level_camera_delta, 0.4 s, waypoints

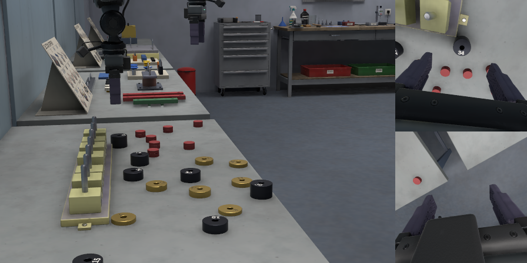R -2 142 2086, 0 100 0, 20 0 98, 94. L -237 267 1614, 0 100 0, -15 0 99, 94. Base. Camera 415, 0 22 97, 100 1 0

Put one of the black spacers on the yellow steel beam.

R500501500500500500500 L503549502500491499500 B500500500
